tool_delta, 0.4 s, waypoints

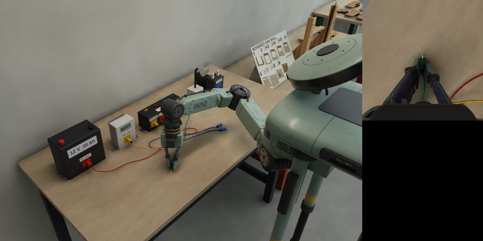R -45 925 971, -2 98 -18, -99 0 13, 13. Base. Camera 1767, 0 59 81, 100 1 0

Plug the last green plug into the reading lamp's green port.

R461486453499493517487 B500500500
